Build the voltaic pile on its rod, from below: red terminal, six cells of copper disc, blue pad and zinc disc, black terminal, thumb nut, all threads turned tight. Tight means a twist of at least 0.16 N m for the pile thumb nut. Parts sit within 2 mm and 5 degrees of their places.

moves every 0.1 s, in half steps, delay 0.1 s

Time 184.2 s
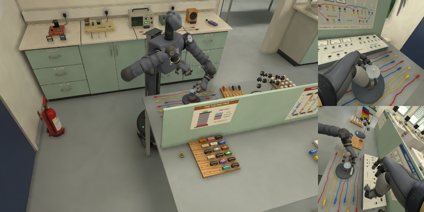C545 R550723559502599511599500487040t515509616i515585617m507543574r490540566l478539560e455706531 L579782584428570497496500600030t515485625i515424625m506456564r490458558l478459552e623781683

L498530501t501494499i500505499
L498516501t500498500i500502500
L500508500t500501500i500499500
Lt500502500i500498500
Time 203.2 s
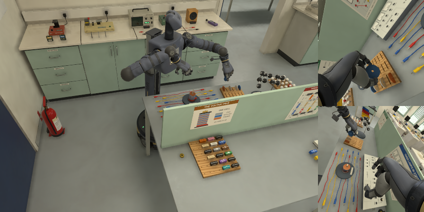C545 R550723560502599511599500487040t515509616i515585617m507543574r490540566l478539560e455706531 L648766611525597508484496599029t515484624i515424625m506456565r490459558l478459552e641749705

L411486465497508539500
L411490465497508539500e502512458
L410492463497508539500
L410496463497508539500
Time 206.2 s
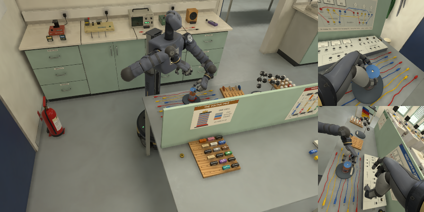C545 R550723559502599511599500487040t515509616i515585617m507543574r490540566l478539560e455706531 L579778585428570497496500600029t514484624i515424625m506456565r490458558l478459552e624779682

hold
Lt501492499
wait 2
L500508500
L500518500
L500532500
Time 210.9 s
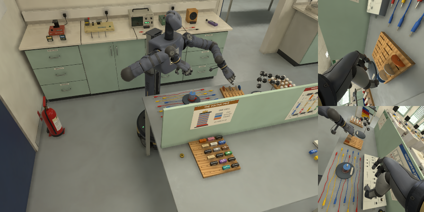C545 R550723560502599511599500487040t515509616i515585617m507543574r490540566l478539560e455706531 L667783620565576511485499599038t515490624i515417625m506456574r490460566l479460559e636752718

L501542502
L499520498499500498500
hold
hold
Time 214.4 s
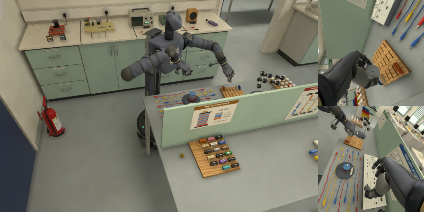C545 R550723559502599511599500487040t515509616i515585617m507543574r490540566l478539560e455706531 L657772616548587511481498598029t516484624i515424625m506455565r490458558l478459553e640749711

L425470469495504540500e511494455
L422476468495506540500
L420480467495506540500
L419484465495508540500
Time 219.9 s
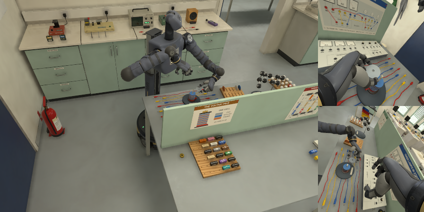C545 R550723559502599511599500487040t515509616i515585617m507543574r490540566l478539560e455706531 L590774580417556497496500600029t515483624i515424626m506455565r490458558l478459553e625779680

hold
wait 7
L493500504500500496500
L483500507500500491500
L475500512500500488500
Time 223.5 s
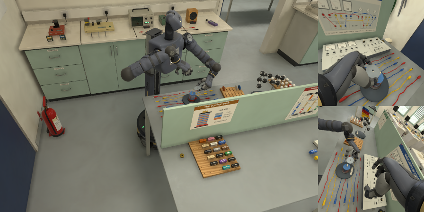C545 R550723559502599511599500487040t515509616i515585617m507543574r490540566l478539560e455706531 L589773584430571497496500600029t515483624i515424625m506455565r490458558l478459553e628775681

hold
L500500500
hold
L500500500
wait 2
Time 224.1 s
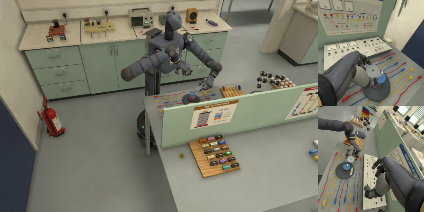C545 R550723559502599511599500487040t515509616i515585617m507543574r490540566l478539560e455706531 L590773584430571497496500600029t515483624i515424625m506455565r490458558l478459553e628775681

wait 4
L494502501500500504500
L489504504500500512500
L482506505500500516500
L479506507499500519500
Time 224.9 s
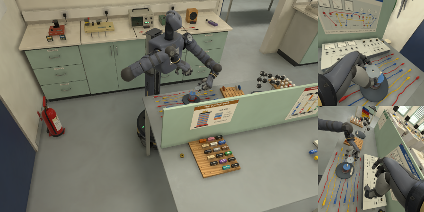C545 R550723559502599511599500487040t515509616i515585617m507543574r490540566l478539560e455706531 L588774584426567497496500600029t515483624i515424625m506455565r490458558l478459553e627776682

L476506507499500519500
L476506507499500519500
L480506505500500516500
L484506504498500513500
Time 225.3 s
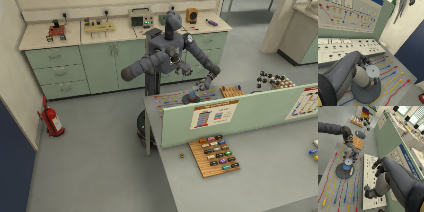C545 R550723559502599511599500487040t515509616i515585617m507543574r490540566l478539560e455706531 L583775585418557496496500600029t515483624i515424625m506455565r490458558l478459553e624780684

L489508501499500507500
L492508498
L493510495
L494510494
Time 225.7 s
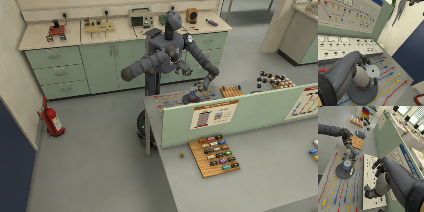C545 R550723559502599511599500487040t515509616i515585617m507543574r490540566l478539560e455706531 L581776585415553496496500600029t515483624i515424625m506455565r490458558l478459553e621783685

L499508498
L501504502
hold
hold
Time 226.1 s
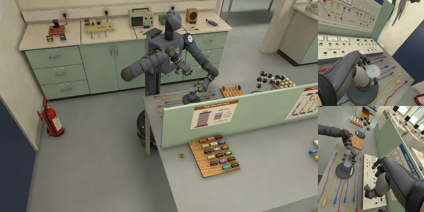C545 R550723559502599511599500487040t515509616i515585617m507543574r490540566l478539560e455706531 L580778585415553496496500600029t515483624i515424626m506455565r490458558l478459553e621783685

hold
hold
hold
L501492502
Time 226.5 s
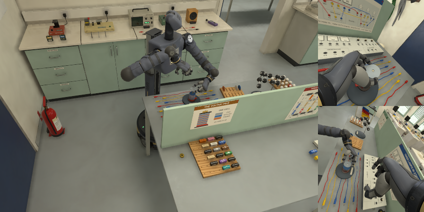C545 R550723559502599511599500487040t515509616i515585617m507543574r490540566l478539560e455706531 L580778585415553496496500600029t515483624i515424626m506455565r490458558l478459553e621783685

L503486501
L508482498
L515484494
L528490489
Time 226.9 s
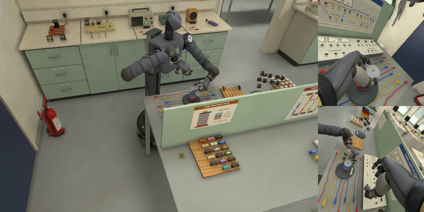C545 R550723560502599511599500487040t515509616i515585617m507543574r490540566l478539560e455706531 L581775585415553496496500600029t515483624i515424626m506455565r490458558l478459553e622782685

L540496485
L539500483
L532500487
L518500492
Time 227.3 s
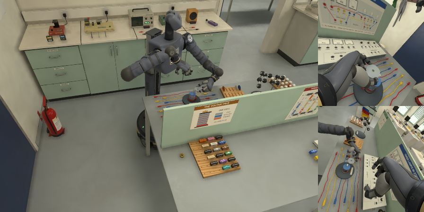C545 R550723559502599511599500487040t515509616i515585617m507543574r490540566l478539560e455706531 L589774582415553497496500600029t515483624i515424626m506455565r490458558l478459553e623780682

Lt501494500i500508499r500499499
hold
hold
hold
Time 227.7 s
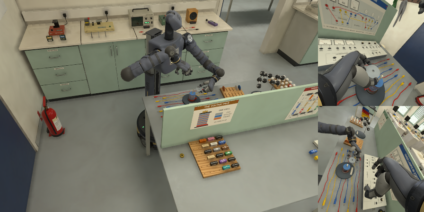C545 R550723559502599511599500487040t515509616i515585617m507543574r490540566l478539560e455706531 L590774581415553496496500600029t516484624i514425625m506455565r490458557l478459552e624780681

hold
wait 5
L490500506
L478502510
L468502516
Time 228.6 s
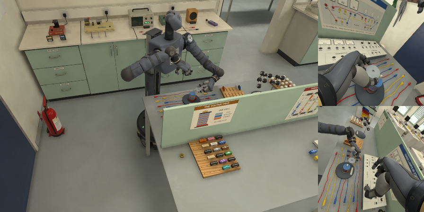C545 R550723559502599511599500487040t515509616i515585617m507543574r490540566l478539560e455706531 L589775582415553496496500600029t516484624i514425625m506455565r490458557l478459552e624780681

L461502517t500492499
L465502515
L473504513
L482506505
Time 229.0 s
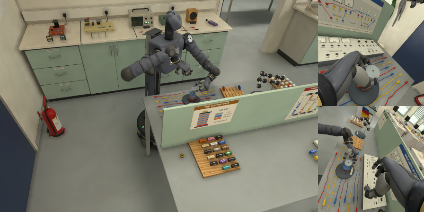C545 R550723559502599511599500487040t515509616i515585617m507543574r490540566l478539560e455706531 L582775585415553496496500600029t515484624i514425625m506455565r490458557l478459552e622782684

L490508499
L494508494
L495510496
L499508498
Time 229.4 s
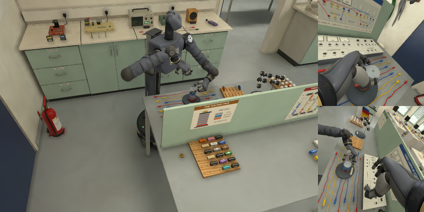C545 R550723559502599511599500487040t515509616i515585617m507543574r490540566l478539560e455706531 L579777584415553496496500600029t515484624i514425625m506455565r490458557l478459552e621783685

L501504502t499493499
hold
L500500500
hold
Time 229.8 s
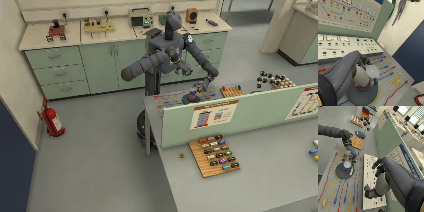C545 R550723559502599511599500487040t515509616i515585617m507543574r490540566l478539560e455706531 L579778585415553496496500600029t514484624i514425625m506455565r490458557l478459552e620783685

L500500500
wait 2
L500516500
L500532500
L500540500
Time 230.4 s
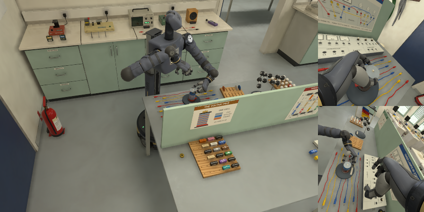C545 R550723559502599511599500487040t515509616i515585617m507543574r490540566l478539560e455706531 L579780584415553496496500600029t514484624i514425625m506455565r490458557l478459552e620784685

L500536500t501494499i501505499
L500524500t500498500i500502500
L498510501t500501500i500499500
Lt500502500i500498500
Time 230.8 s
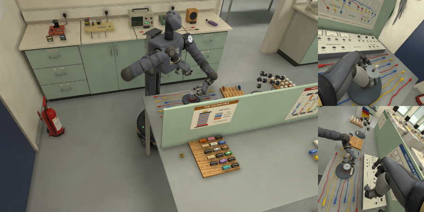C545 R550723559502599511599500487040t515509616i515585617m507543574r490540566l478539560e455706531 L580787584415553496496500600030t514484624i514424625m506455565r490458557l478459552e618786687

L500500500t500503500i500497500
Lt500504500i500496500
Lt500505500i500494500m500501504r500501504l500502502
Lt501503500m500500506l501502503
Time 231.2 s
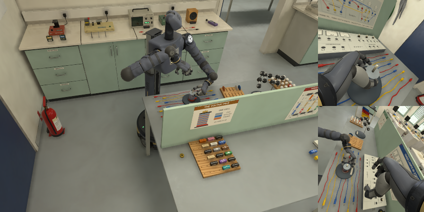C545 R550723559502599511599500487040t515509616i515585617m507543574r490540566l478539560e455706531 L579787584415553496496500600035t514488624i514420625m506455565r490458557l478459552e618786687

Lt501501500i501497500m500500506l501502503
L501498502m500500505r500500502l501501503
L498486501500500496500m500501504r500500502l500500502
L498470501500500488500l500500502
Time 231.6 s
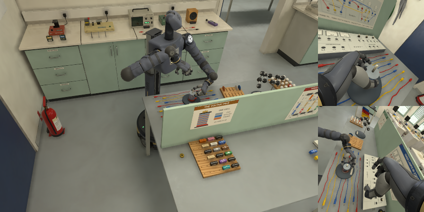C545 R550723559502599511599500487040t515509616i515585617m507543574r490540566l478539560e455706531 L580786584415553496496500600039t515490624i515417625m506456572r490459562l479461556e618786687

L498444501501500477500r500500502l500500502
L498424501501502469500r500500502
L505424504503504464500l500500502
L516436507504508463500r500501502
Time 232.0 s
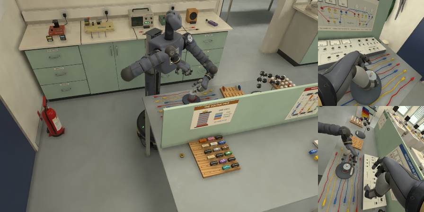C545 R550723559502599511599500487040t515509616i515585617m507543574r490540566l478539560e455706531 L580774585426567497496500600038t515490624i515417625m506457574r490459564l479461558e624780683

L532452516504508463500
L545464523503506464500
L555474529502502462500
L559480531502500462500
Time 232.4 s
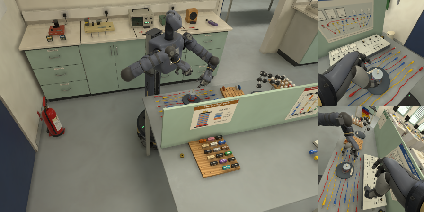C545 R550723559502599511599500487040t515509616i515585617m507543574r490540566l478539560e455706531 L588765589447585502500498600038t515490624i515416625m506457574r490460566l479461560e633768677

L562484532502498462500
L562488532502496462500
L564492533502494462500
L564496533504492463500
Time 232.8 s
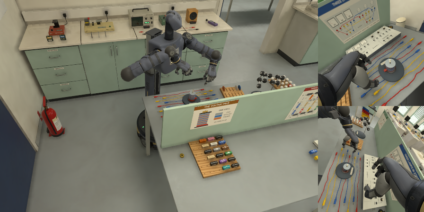C545 R550723559502599511599500487040t515509616i515585617m507543574r490540566l478539560e455706531 L602763595473596502497497600038t515490624i515416625m506457574r490460566l479461560e639758682

L567498533504492463500
L565502534503492464500
L564506533504492463500
L564510533504492463500
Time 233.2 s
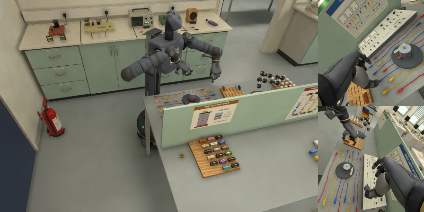C545 R550723559502599511599500487040t515509616i515585617m507543574r490540566l478539560e455706531 L618763603500600504490496599038t515490624i515416625m506457574r490460566l479461560e642752690

L566514532504492463500
L564518533504492463500
L563522531506494462500
L561528530506496462500
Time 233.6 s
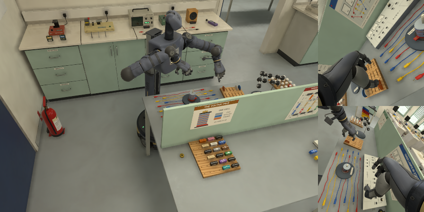C545 R550723559502599511599500487040t515509616i515585617m507543574r490540566l478539560e455706531 L633766610526596508483497598038t515490624i515416625m506457574r490460566l479461560e643749698

L559534527504498463500
L556542526504500463500
L551552526503504461500
L545564523504506463500
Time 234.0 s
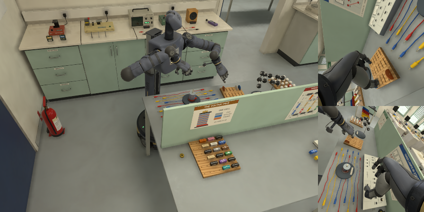C545 R550723559502599511599500487040t515509616i515585617m507543574r490540566l478539560e455706531 L646774616551585512481498598038t515490624i515416625m506457574r490460566l479461560e641750707

L532574516503508469500
L521576509501510477500
L509562504499508487500
L502542503
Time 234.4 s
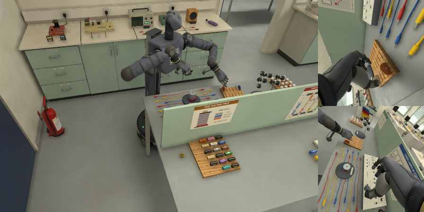C545 R550723559502599511599500487040t515509616i515585617m507543574r490540566l478539560e455706531 L653788619568572509487499599038t515490624i515416625m506457574r490460566l479461560e637754715

L501522502
hold
hold
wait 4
L497508499
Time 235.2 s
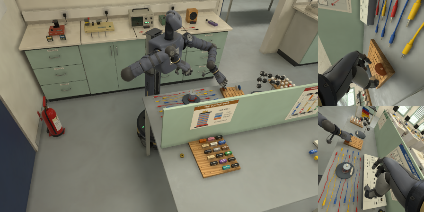C545 R550723559502599511599500487040t515509616i515585617m507543574r490540566l478539560e455706531 L653792619569572509488500599038t515490624i515416625m506457574r490460566l479461560e635756717

L497518499
L500528500e497504499
L500532500
L500528500
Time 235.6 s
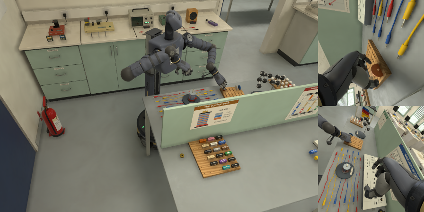C545 R550723559502599511599500487040t515509616i515585617m507543574r490540566l478539560e455706531 L653797619569572509488500599038t515490624i515416625m506457574r490460566l479461560e635757717

L498522501t500496500i500504500
L500514500t500495500i500505500
L499508498i500505500
L500504500t500496500i500505500
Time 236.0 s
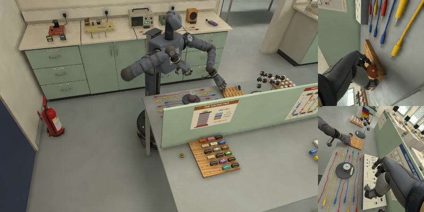C545 R550723559502599511599500487040t515509616i515585617m507543574r490540566l478539560e455706531 L653801619569572509488500599033t515486624i515420625m506457574r490460566l479461560e634758717

Lt500496500i500505500
Lt501501500i500501500
Lt501497500i500505500m500500499r500500499l500499499
Lt501494499i501507499m500500497r500500497l501500497
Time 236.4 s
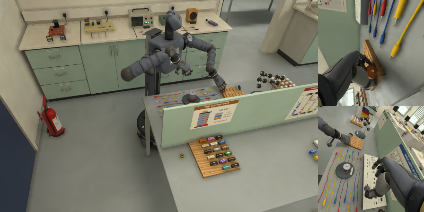C545 R550723559502599511599500487040t515509616i515585617m507543574r490540566l478539560e455706531 L653801619569572509488500599031t515485624i515422626m506457574r490460566l479461560e634759717

hold
L500498500t501492499i501509499m500500497r500500497l501499497
L500492500m500500497r500500497l501500497
L500482500t500493500m500500497
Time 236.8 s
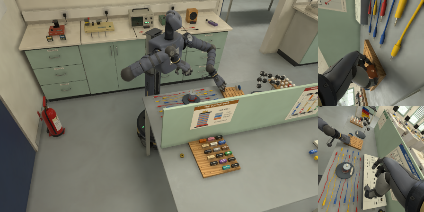C545 R550723559502599511599500487040t515509616i515585617m507543574r490540566l478539560e455706531 L653801619569572509488500599029t515484624i515423625m506457571r490460562l479461556e634759717

L500472500m500500497r500500497l500500498
L498464501i500507499m500500497l500499498
L497442499501498502500
L496416497500496504500t500492499m500499498r499499498l500499499
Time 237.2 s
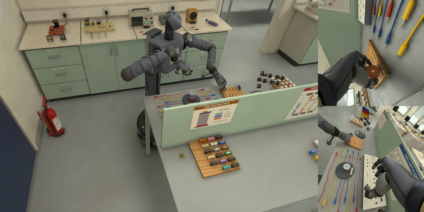C545 R550723559502599511599500487040t515509616i515585617m507543574r490540566l478539560e455706531 L653795619569572509488500599029t515485625i515424625m506457567r491460559l479460553e634757717

L486406492500494516500
L472410486498490529500e527468462
L457424481497492536500
L450438476497494539500t499492499m500500499r500498499
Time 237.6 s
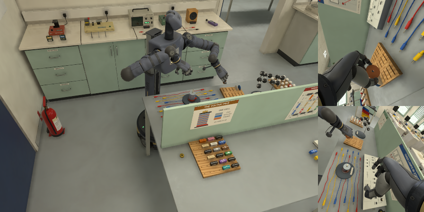C545 R550723560502599511599500487040t515509616i515585617m507543574r490540566l478539560e455706531 L648776617557581511483499598029t516484625i515424625m506456565r490459558l479459553e639751712

L443452472497498539500
L440460472497500539500
L438470471495502540500
L437474469495504540500
